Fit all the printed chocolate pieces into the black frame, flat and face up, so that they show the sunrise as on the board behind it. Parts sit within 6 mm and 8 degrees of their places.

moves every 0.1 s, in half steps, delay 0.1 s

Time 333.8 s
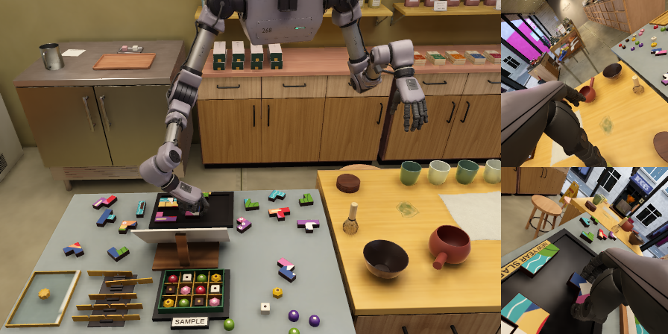C535 R449731517500600500600500504046t514515624i523576625m505576626r488543556l472540551e440653585 L628660549500600500480500598096t515512623i526395624m505394625r484394622l460398603e617660637

hold
Ri500501500m500501500
Rt500499500i500501500m500501500
R500498500t500497500i500503500m500503500
R500494500t500496500i500503500m500503500
R500484500t500499500m500503500r500499503l500499502
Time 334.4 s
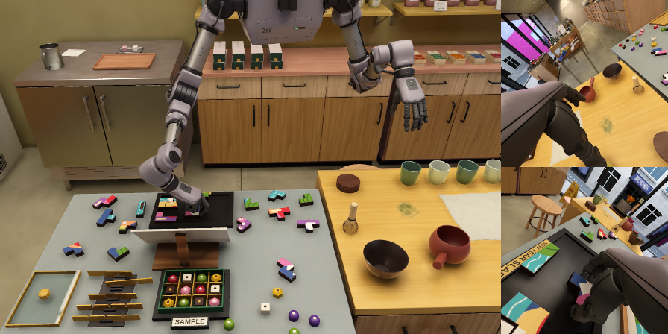C535 R449731516500600500600500504052t514512625i523579625m505579626r488543556l472540551e440653585 L628660549500600500480500598096t515512623i526395624m505394625r484394622l460398603e617660637

R500476500r500499505l501498505
R500482503i500501500r500499505l501497505
Rt500501500r500499505l500498505
R500500500r500499505l500500504
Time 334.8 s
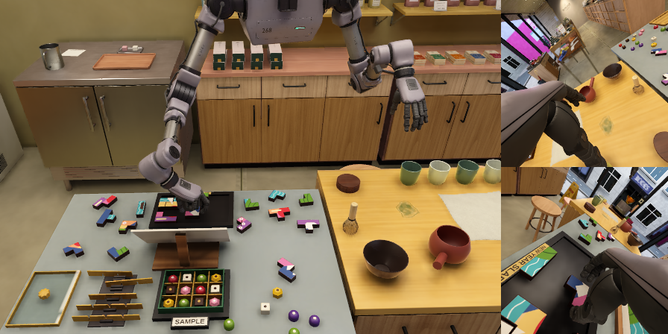C535 R449727517500600500600500503054t515512624i524581625m505581626r488542561l473538556e438652587 L627660549500600500480500598096t515512623i526395624m505394625r484394622l460398603e617660637

Rr500499504l500500503
R497498500500502500500t500499500i500502500m500502500
R484490502500514500500t500495500i500505500m500505500
R466482505500530500500t500492500i501508500m500508500
